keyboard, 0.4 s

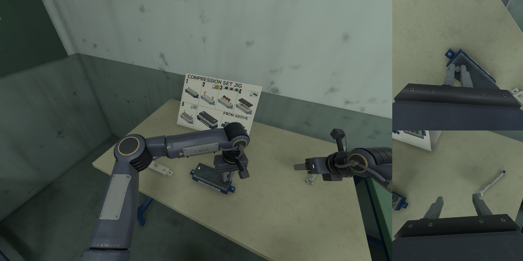R 396 490 369, -2 83 56, 100 0 4, 68. L 123 578 383, 0 100 0, -99 0 -16, 13. Base. Camera 646, 0 65 76, 100 0 0

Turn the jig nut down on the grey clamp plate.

L> z15
